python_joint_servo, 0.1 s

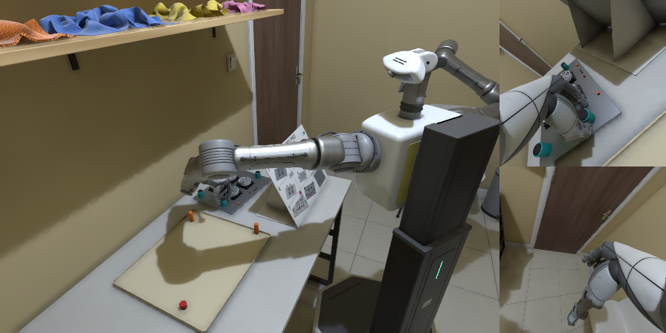R joints -14 85 52 127 90 -91 31, 426 -522 362, 0 0 -100, 100 0 0, 104, tips 9 -10 133, 25 112 135, 7 113 135, -11 113 131. L joints 52 95 -91 88 -26 45 79, 495 494 42, -1 0 -100, -41 91 1, 32, tips 15 -26 134, 26 -74 135, 7 -75 135, -11 -44 71. Torso joints 663. Base. Camera -539 856 819, 78 -38 -49, -46 -89 -5
right.servo_j([-0.248, 1.483, 0.899, 2.225, 1.579, -1.589, 0.535])
right.gripper.move(0.104)
right.move_thumb(0.009, -0.010, 0.133)
right.move_index(0.025, 0.112, 0.135)
right.move_middle(0.007, 0.113, 0.135)
right.move_ring(-0.011, 0.113, 0.131)
left.servo_j([0.902, 1.649, -1.587, 1.540, -0.456, 0.788, 1.374])
left.gripper.move(0.032)
left.move_thumb(0.015, -0.026, 0.134)
left.move_index(0.026, -0.074, 0.135)
left.move_middle(0.007, -0.075, 0.135)
left.move_ring(-0.011, -0.044, 0.071)
torso.move(0.663)
base.move(0.000, 0.000, 0.000)

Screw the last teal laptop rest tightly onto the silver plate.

right.servo_j([-0.248, 1.483, 0.901, 2.226, 1.579, -1.590, 0.535])
left.servo_j([0.893, 1.655, -1.583, 1.549, -0.445, 0.776, 1.365])
left.move_thumb(0.014, -0.026, 0.134)
